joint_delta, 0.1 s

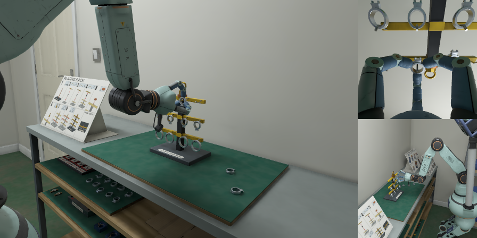R joints -12 31 128 13 -72 -64, 593 73 228, 99 -2 -10, 7 86 50, 23, tips 0 -19 131, 17 10 131, -17 10 131. Torso joints 271. Base. Camera -63 -444 356, 75 62 -23, 64 -77 4

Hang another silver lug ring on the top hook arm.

R503512482497508500485t500512492i482489485m518491487 B500500500
